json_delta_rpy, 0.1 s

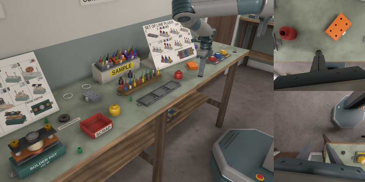R 339 -520 126, 0 0 -100, 12 99 0, 62. L 418 213 19, 0 0 -100, 14 -99 0, 1. Base. Camera -172 1404 651, 60 -62 -52, -72 -70 0

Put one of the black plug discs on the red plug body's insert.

{"left": {"position": {"x": -0.2, "y": 0.2, "z": 2.7}}}
